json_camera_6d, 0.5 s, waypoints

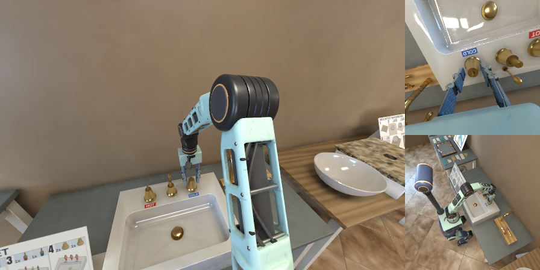R -54 219 729, 1 86 52, -96 15 -23, 46. Base. Camera 763, 0 -86 -51
{"arm": {"position": [-0.054, 0.219, 0.729], "rotation": [0.270, 0.497, -0.825, -0.963, 0.147, -0.227], "gripper": 0.046}, "base": [0.000, 0.000, 0.000]}

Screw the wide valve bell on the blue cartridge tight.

{"arm": {"position": [-0.054, 0.220, 0.729], "rotation": [0.264, 0.498, -0.826, -0.965, 0.142, -0.222], "gripper": 0.030}, "base": [0.000, -0.001, 0.000]}
